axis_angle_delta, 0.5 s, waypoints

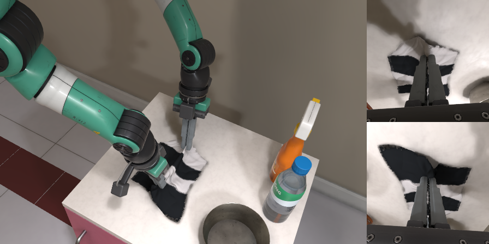R 183 -64 769, 11 26 -96, -99 14 -7, 2. L 184 68 768, 11 -26 -96, 99 14 8, 2. Base. Camera 392 -428 1451, -27 61 -74, 88 48 7

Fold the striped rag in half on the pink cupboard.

right position: 5.8 0.1 7.1; rotation: -0.28 -0.96 -0.08 18.1; gripper: 0.2
left position: 5.8 -0.2 7.1; rotation: 0.28 -0.96 0.07 18.1; gripper: 0.2
base: 0.0 0.0 0.0
